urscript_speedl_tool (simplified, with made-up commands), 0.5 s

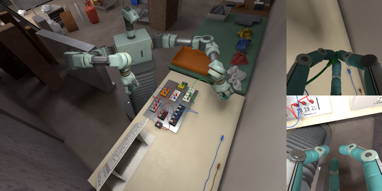R -150 648 532, 0 100 0, -96 0 -27, 23, tips 0 -19 146, 17 9 147, -17 10 147. L 485 771 515, 46 87 -19, 80 -50 -34, 9, tips 0 15 146, 12 0 143, -11 -1 142. Base. Camera 947, -8 80 59, 99 10 0

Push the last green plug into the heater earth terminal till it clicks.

right: speedl(in_tool([0.000, 0.000, 0.000, 0.00, 0.00, 0.00]), a=5)
right: rq_move(214)
right: set_thumb([0.000, 0.000, 0.000])
right: set_index([0.000, 0.000, 0.000])
right: set_middle([0.000, 0.000, 0.000])
left: speedl(in_tool([0.022, -0.040, -0.228, 0.43, 0.14, -0.31]), a=5)
left: rq_move(255)
left: set_thumb([0.000, 0.000, 0.000])
left: set_index([0.000, 0.000, 0.000])
left: set_middle([0.000, 0.000, 0.000])
set_base([0.000, 0.000, 0.000])
